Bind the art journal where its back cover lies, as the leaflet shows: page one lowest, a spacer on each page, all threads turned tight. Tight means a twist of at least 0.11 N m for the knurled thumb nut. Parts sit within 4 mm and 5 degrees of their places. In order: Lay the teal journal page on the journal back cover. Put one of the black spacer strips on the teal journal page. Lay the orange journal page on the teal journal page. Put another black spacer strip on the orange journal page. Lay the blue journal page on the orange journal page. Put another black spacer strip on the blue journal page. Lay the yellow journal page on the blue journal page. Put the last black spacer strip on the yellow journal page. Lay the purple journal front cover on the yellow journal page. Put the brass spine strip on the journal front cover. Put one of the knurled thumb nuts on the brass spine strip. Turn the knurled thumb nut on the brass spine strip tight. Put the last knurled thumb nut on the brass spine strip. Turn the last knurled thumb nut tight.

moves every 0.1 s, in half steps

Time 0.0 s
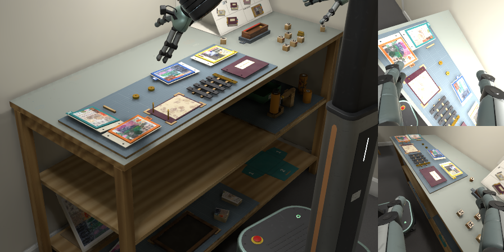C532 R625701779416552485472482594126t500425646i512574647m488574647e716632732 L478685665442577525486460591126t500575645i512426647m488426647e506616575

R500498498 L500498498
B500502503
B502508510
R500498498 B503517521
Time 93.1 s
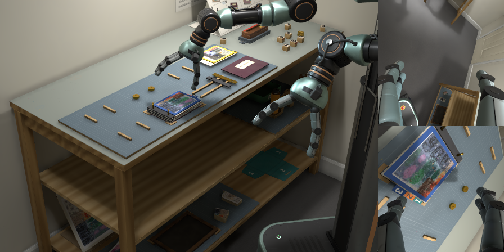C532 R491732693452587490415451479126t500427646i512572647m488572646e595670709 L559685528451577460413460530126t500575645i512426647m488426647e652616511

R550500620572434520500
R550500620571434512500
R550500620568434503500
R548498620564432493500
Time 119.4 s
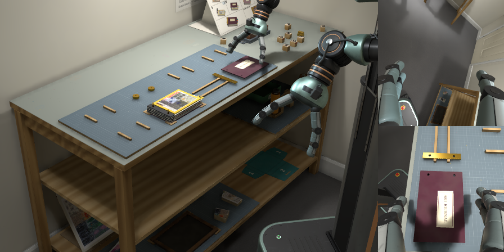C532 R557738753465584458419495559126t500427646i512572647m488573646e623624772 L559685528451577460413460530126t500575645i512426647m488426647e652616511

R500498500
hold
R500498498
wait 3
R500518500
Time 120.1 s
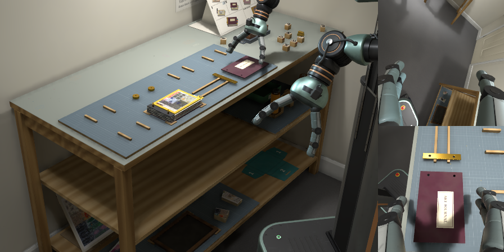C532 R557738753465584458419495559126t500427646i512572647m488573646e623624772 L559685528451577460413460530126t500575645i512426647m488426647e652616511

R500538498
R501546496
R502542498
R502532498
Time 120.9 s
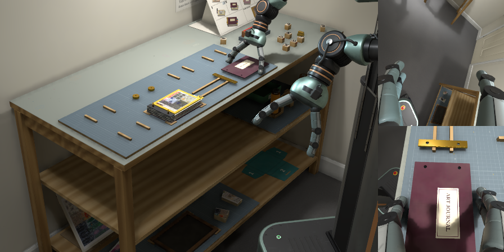C532 R557749753465584458419496559126t500427646i512572647m488573646e625638763 L559685528451577460413460530126t500575645i512426647m488426647e652616511

hold
Rt500508499i500491500m500491500
Rt500511499i500488500m500487500
Rt500511500i500488500m500488500
Rt500510500i500496500m500498500
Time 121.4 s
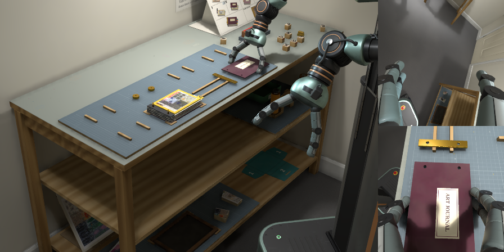C532 R557749753465584458419496559109t500435645i512559647m488563646e625638763 L559685528451577460413460530126t500575645i512426647m488426647e652616511

Rt500496501i500496500m500502501
Rt500500501i500498500m500494501
Rt500506502i500493501m500486502
Rt500517502i500488501m500482501
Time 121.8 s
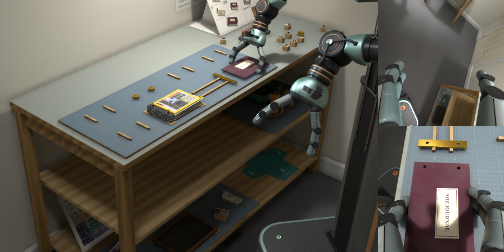C532 R556749753465584458419495559107t500435646i512555647m488562646e625638763 L559685528451577460413460530126t500575645i512426647m488426647e652616511

Rt500519503i500487501m500483502
Rt500520502i500488500m500482501
R500494500
R500486500
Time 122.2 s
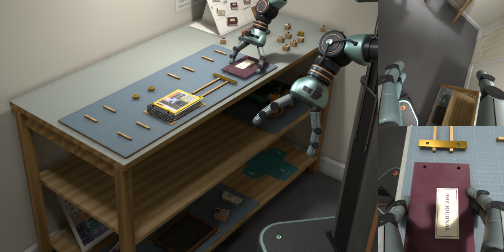C532 R556748753465584458419495559106t500436646i512555647m488562646e625638763 L559685528451577460413460530126t500575645i512426647m488426647e652616511

R495470493
R484448482500500502500
R467442459
R450456435
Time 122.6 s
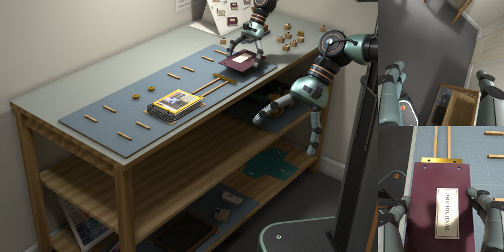C532 R552739747464584458419495559105t500436646i512555647m488562646e624629769 L559685528451577460413460530126t500575645i512426647m488426647e652616511

R436476419
R427488411
R424494409
R426498409
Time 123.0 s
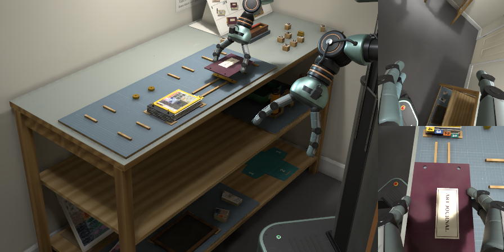C532 R537737729464583458419495559106t500436646i512555647m488562646e622639763 L559685528451577460413460530126t500575645i512426647m488426647e652616511

R424498407
R426498409
R426496409
R427498411
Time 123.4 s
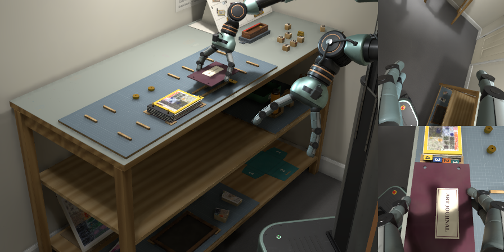C532 R521737711464583458419495559105t500436646i512555647m488562646e616656747 L559685528451577460413460530126t500575645i512426647m488426647e652616511

R426498409
R428498409
R429498412
R428498409
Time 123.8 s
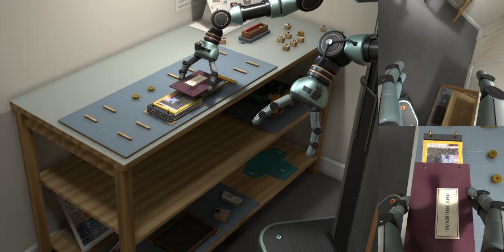C532 R505737692464584458419495559105t500436646i512555647m488562646e604666728 L558685528451577460413460530126t500575645i512426647m488426647e652616511

R432498418
R441496427
R459498448
R476500468
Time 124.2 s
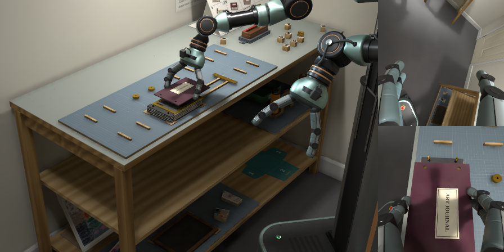C532 R495737679464584458419495559106t500436646i512555647m488562646e592669713 L558685528451577460413460530126t500575645i512426647m488426647e652616511

R491500489
hold
hold
hold
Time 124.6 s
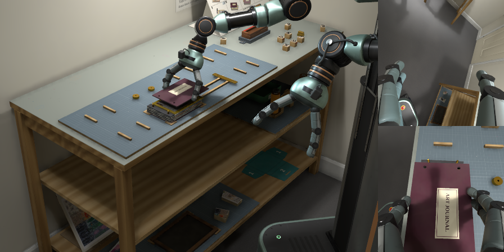C532 R493737678464584458419495559106t500436646i512555647m488562646e591669711 L559685528451577460413460530126t500575645i512426647m488426647e652616511

Rt500518502i500487501m500481502
hold
hold
R503500505
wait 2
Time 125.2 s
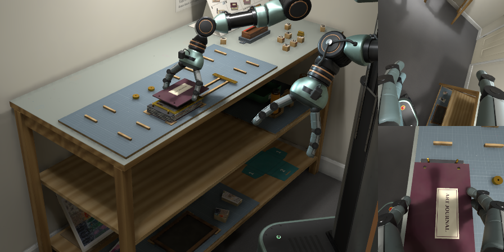C532 R493738678464584458419495559106t500436646i512555647m488562646e591669711 L559685528451577460413460530126t500575645i512426647m488426647e652616511

hold
R495498495
R487500488
R481500479498498500500
R481504477
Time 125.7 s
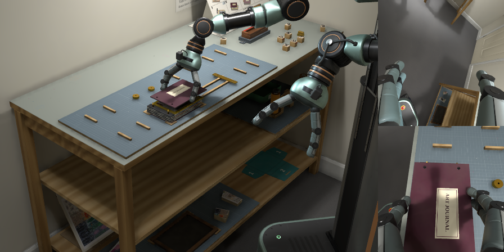C532 R491738676465583458419495559106t500436646i512555647m488562646e588669709 L559685528451577460413460530126t500575645i512426647m488426647e652616511

R484502482
R489502488
R497502495
R500504500
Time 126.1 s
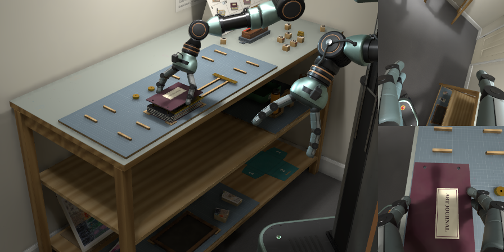C532 R488739673465583457419495558106t500436646i512555647m488562646e585668707 L558685528451577460413460530126t500575645i512426647m488426647e652616511

R502506502
R502504502
R502504500
R502508500
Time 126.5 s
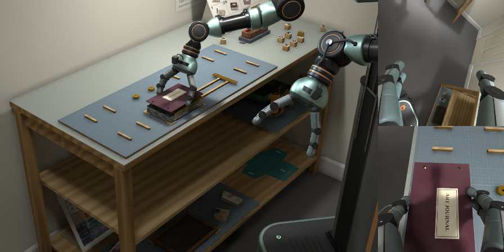C532 R488740673465583457419495558106t500436646i512555647m488562646e584668706 L558685528451577460413460530126t500575645i512426647m488426647e652616511

R502512502
R502516502
R502510502
hold
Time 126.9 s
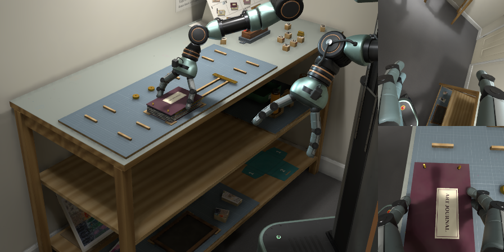C532 R488743673465583457419496558106t500436646i512555647m488562646e583668706 L558685528451577460413460530126t500575645i512426647m488426647e652616511

hold
Rt500514502i500491501m500485502
Rt500505501i500497500m500495501
Rt500499500i500501500m500501500
Rt500498500i500502500m500502500
Rt500497500i500504500m500503500
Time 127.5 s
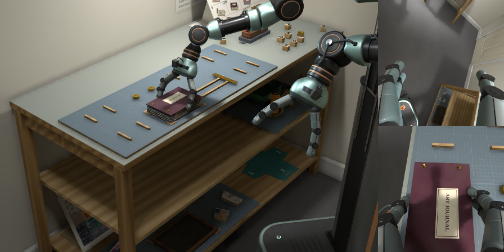C532 R488743673465583457419495558109t500434646i512556647m488564646e583668706 L558685528451577460413460530126t500575645i512426647m488426647e652616511

Rt500496500i500505500m500504500
Rt500492500i500514500m500509501
Rt500494500i500513500m500507501
Ri500510499
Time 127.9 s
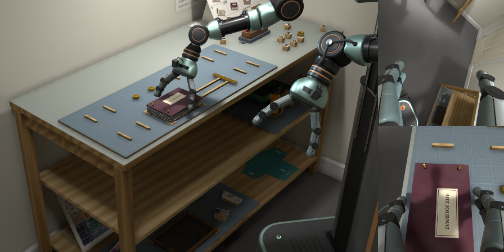C532 R488743673465583457419495558126t500426646i512568647m488573646e583668706 L559685528451577460413460530126t500575645i512426647m488426647e652616511

Rt500501500m500499500
Rt500501500m500499500
R500496502
R502490502
R503468505502502500500
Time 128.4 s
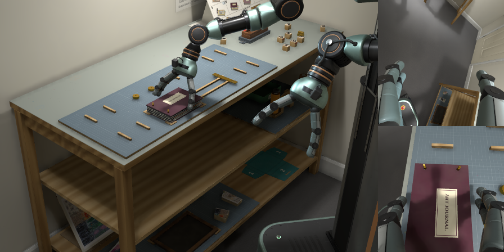C532 R488742673465583457419495558126t500427646i512572647m488572647e584668706 L558685528451577460413460530126t500575645i512426647m488426647e652616511

R511450512506502503500
R526442530515504508500
R548452549526508514500
R567470570538512519500
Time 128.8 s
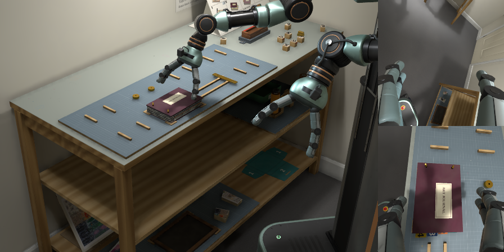C532 R493733678459585468421485560126t500427646i512572647m488572647e595670709 L558685528451577460413460530126t500575645i512426647m488426647e652616511

R579488586544514520500
R586498595542512516500
R584500596535510511500
R581500600520506501500
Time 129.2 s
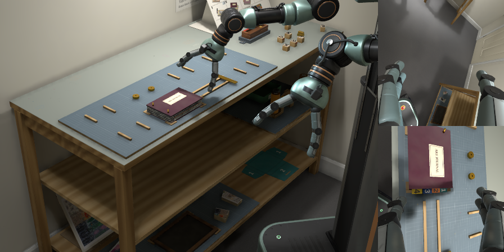C532 R509731697448586496429460558126t500427646i512572646m488572647e617669714 L559685528451577460413460530126t500575645i512426647m488426647e652616511

R581500602505502493500
R574502595486496488500
R569506588472492484500
R558510575466490485500
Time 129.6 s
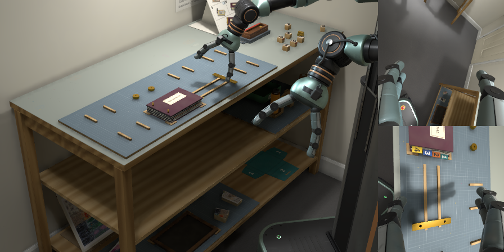C532 R525732716455589489425469559126t500427646i512572646m488572647e625657742 L559685528451577460413460530126t500575645i512426647m488426647e652616511

R545518557465490487500
R534522545467492489500
R529524538469494492500
R524522532475496494500
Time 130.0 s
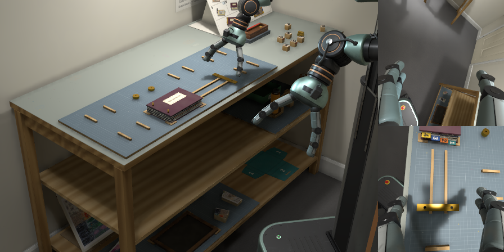C532 R533736725463587466420489559126t500427646i512572646m488572647e622645758 L559685528451577460413460530126t500575645i512426647m488426647e652616511

R517520521482496496500
R509512511490498499500
hold
hold
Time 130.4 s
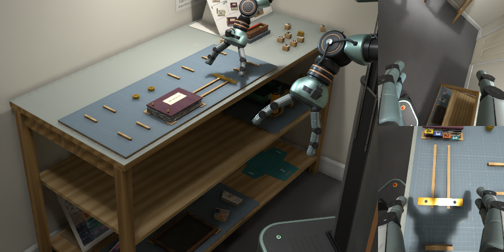C532 R535739728465584458419495559126t500427646i512572646m488572647e621644759 L559685528451577460413460530126t500575645i512426647m488426647e652616511

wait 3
R502498498
hold
R502498498
hold
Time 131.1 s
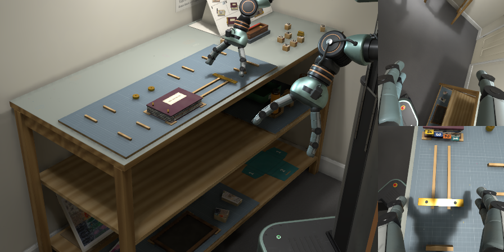C532 R535739728465584459419495559126t500427646i512572646m488572647e621644759 L559685528451577460413460530126t500575645i512426647m488426647e652616511

hold
R500516500
R500532500
R500542500
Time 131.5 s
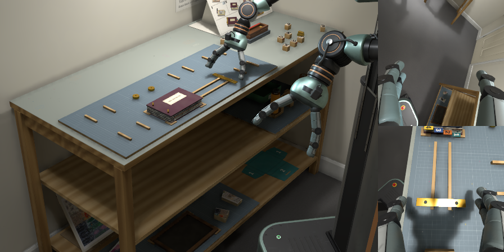C532 R535743728465584458419495559126t500427646i512572646m488572647e621647756 L559685528451577460413460530126t500575645i512426647m488426647e652616511

R502540500
R502532500
R502518500
R502508500
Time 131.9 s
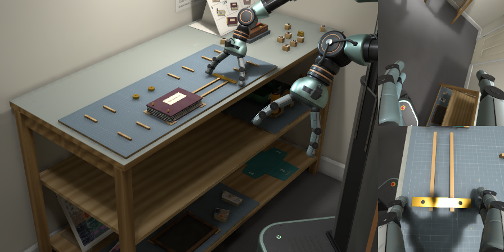C532 R536749728465584458419495559126t500427646i512572646m488572647e620652751 L559685528451577460413460530126t500575645i512426647m488426647e652616511

hold
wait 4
R500500502
hold
hold
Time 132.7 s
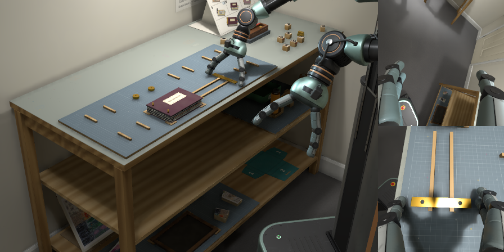C532 R535749728465584458419495559126t500426645i512572646m488572647e619652751 L559685528451577460413460530126t500575645i512426647m488426647e652616511

Rt500501500
hold
Rt500509500i500491500m500492500
Rt500513500i500488500m500488500
Ri500488500m500489500
R502500502t500511501i500489500m500489500
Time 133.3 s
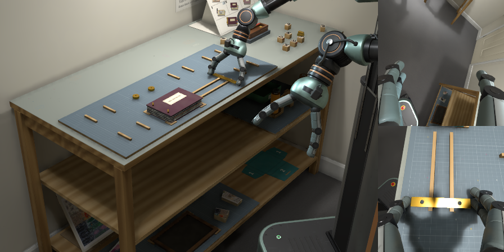C532 R535749728465584458419495559107t500436645i512560647m488562647e619652751 L559685528451577460413460530126t500575645i512426647m488426647e652616511

Rt500508501i500489500m500488500
Rt500498501i500499500m500498500
Rt500503502i500500501m500495502
Rt500508503i500498501m500492502
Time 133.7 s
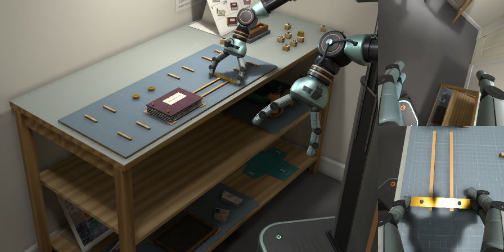C532 R535749728465584458419495559105t500436646i512555647m488561646e619652751 L559685528451577460413460530126t500575645i512426647m488426647e652616511

R502496500t500510502
R500488498t500513501i500492500m500488501
R493470491i500493500m500487501
R482448481m500485501
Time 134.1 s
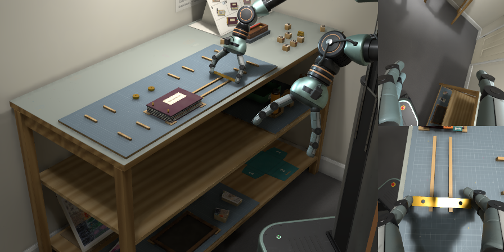C532 R534745727465584459419495559098t500440646i512547648m488562646e620651753 L559685528451577460413460530126t500575645i512426647m488426647e652616511

R469442461t500511500i500496499m500482501
R452456439i500498500
R436474421
R427488411
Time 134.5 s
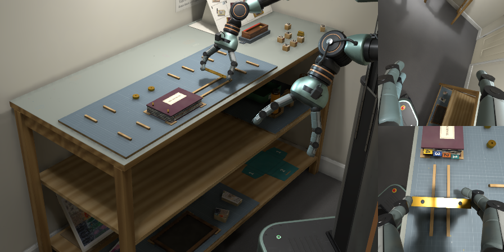C532 R524737714464584459419495559097t500439645i512545647m488561646e617654750 L559685528451577460413460530126t500575645i512426647m488426647e652616511

R428496409
R426498409
R426498409
R427498411500498500500
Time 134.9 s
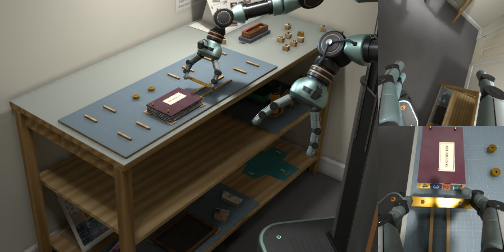C532 R508737696465584458419495559097t500439645i512545647m488561646e606665731 L558685528451577460413460530126t500575645i512426647m488426647e652616511

R428498409
R426496409
R429496412
R426496409
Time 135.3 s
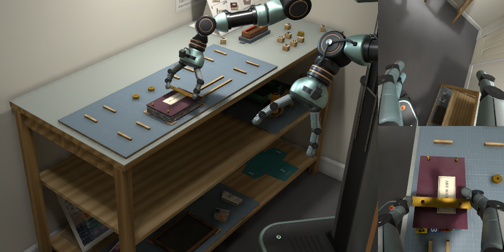C532 R492737677465584458419495558097t500439645i512545647m488561646e591669713 L558685528451577460413460530126t500575645i512426647m488426647e652616511

R434498418
R441498427
R460500450
R478500471
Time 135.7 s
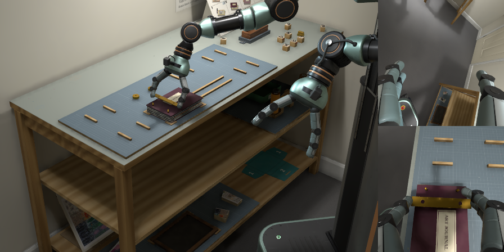C532 R481738664465584458419495558097t500439645i512545647m488561646e578666700 L558685528451577460413460530126t500575645i512426647m488426647e652616511

R491500491
hold
hold
hold
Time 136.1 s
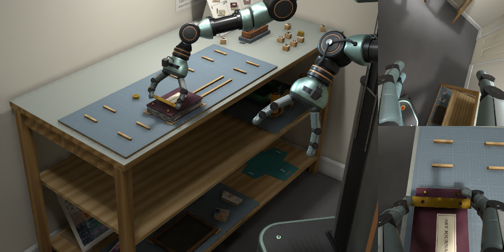C532 R480738663465584458419495558097t500439645i512545647m488561646e576665699 L559685528451577460413460530126t500575645i512426647m488426647e652616511

hold
R495500493
R488502484498500498500
R485502480
R488502484
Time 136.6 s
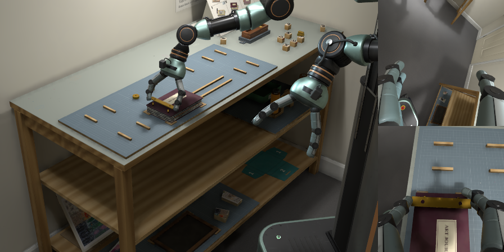C532 R478738660466584458419496558097t500439645i512545647m488561646e573664697 L559685528451577460413460530126t500575645i512426647m488426647e652616511

R493502491
R498504498
R502506502
R502506502
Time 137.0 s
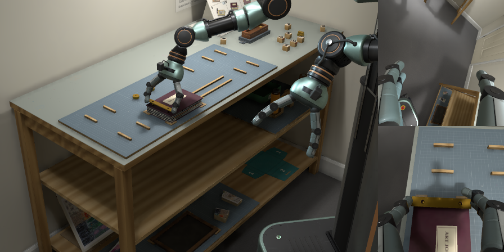C532 R477740659466584458419496558097t500439645i512545647m488561646e571663696 L558685528451577460413460530126t500575645i512426647m488426647e652616511

R502506502
R502506502
R502508502
R504508503
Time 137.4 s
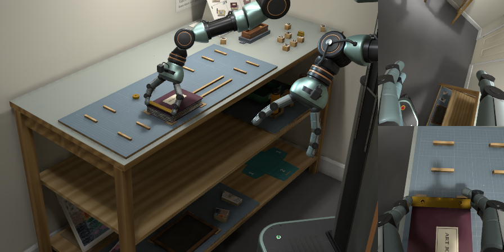C532 R477742659466584458419496558097t500439645i512545647m488561646e570662695 L558685528451577460413460530126t500575645i512426647m488426647e652616511

R502504502
hold
R502500502
hold
Rt500508501m500487502
Rt500503501m500496501
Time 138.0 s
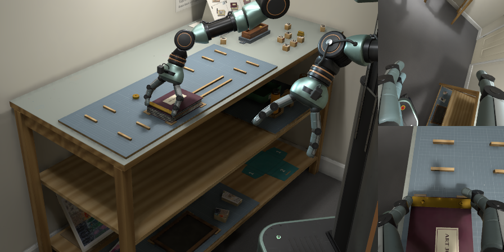C532 R477742659466584458419496558097t500439645i512545647m488562646e569662695 L559685528451577460413460530126t500575645i512426647m488426647e652616511

Rt500499500i500501500m500501500
Rt500498500i500503500m500502500
Rt500497500i500504500m500503500
R502498502t500496500i500505500m500504500
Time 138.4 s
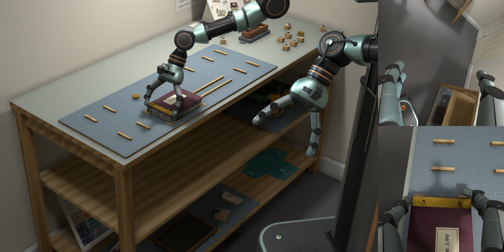C532 R477742659466584458419496558102t500437645i512547648m488564646e569662695 L558685528451577460413460530126t500575645i512426647m488426647e652616511

Rt500490499i500520499m500510500
Rt500493501i500523500m500509501
Rt500493500i500520499m500505501
Rt500498500m500499501
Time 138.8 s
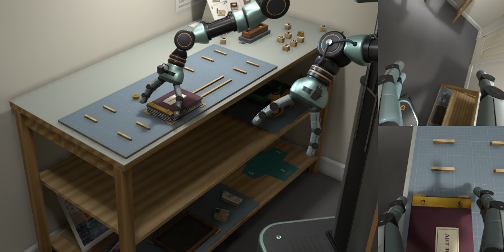C532 R477742659466584458419496558126t500428645i512569647m488575646e569662695 L558685528451577460413460530126t500575645i512426647m488426647e652616511

Rt500499500
hold
hold
R502496502
R502490502
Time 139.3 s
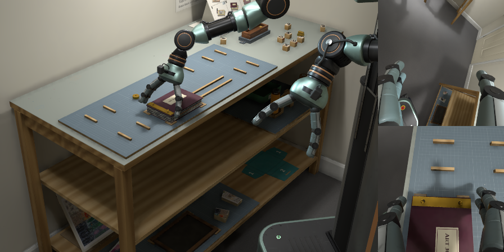C532 R477742659466584458419496558126t500426645i512572647m488572647e570662695 L558685528451577460413460530126t500575645i512426647m488426647e652616511

R502476502
R502462502
R502452502
R502450502
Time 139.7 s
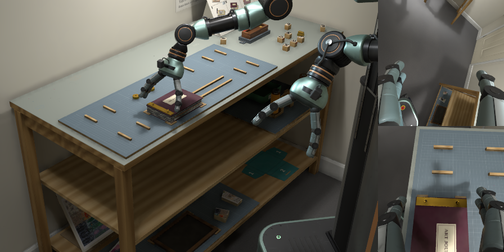C532 R477736659466584458419496558126t500427645i512572647m488572647e572663696 L558685528451577460413460530126t500575645i512426647m488426647e652616511

R502460500
R502478500
hold
R500496502
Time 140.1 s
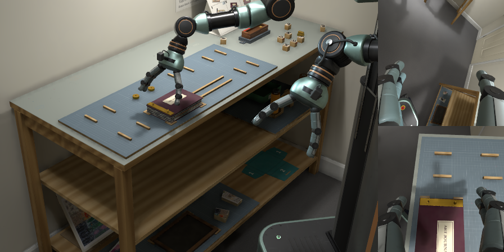C532 R477731659466584458419496558126t500427645i512572647m488572647e574664696 L559685528451577460413460530126t500575645i512426647m488426647e652616511

hold
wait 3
R504496503
hold
hold
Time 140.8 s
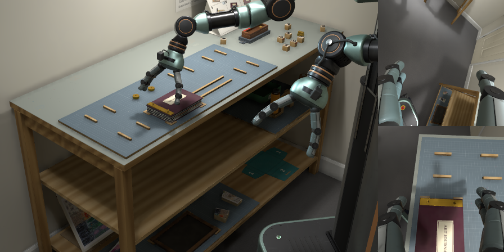C532 R477730659466584458419496558126t500427645i512572647m488572647e574664696 L558685528451577460413460530126t500575645i512426647m488426647e652616511

hold
B502500505
B509499518
B519498536
B528498552
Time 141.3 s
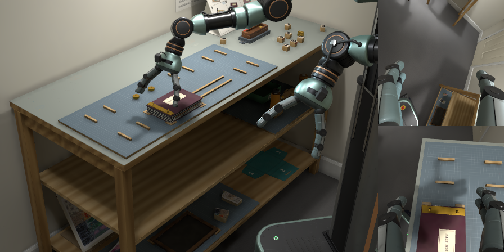C532 R474730652468584456416496554126t500427645i512572647m488572647e568664693 L562685524452577458412460525126t500575645i512426647m488426647e655616512

B533498562
B534498564
B529498556
B521498541
